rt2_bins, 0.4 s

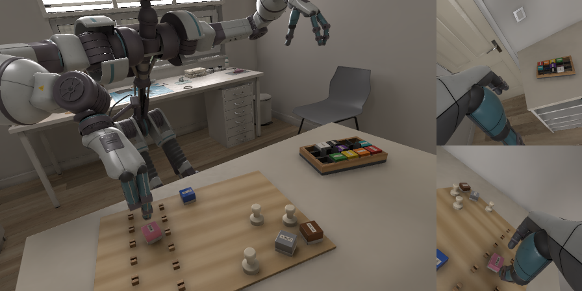R 657 -412 99, 4 0 -100, 99 -16 4, 26, tips 21 26 154, 23 90 155, 8 54 93. L 564 423 323, 0 0 -100, -100 0 0, 119, tips 22 14 152, 30 -130 154, 6 -130 154. Camera 1090 -558 425, -67 59 -44, 70 71 -10

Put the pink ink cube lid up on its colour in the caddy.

0 131 129 116 127 128 127 199 128 128 128 128 128 128 128 128 128 128 128 128 128 128 128 0 128 128 128 128 128 128 128 128 128
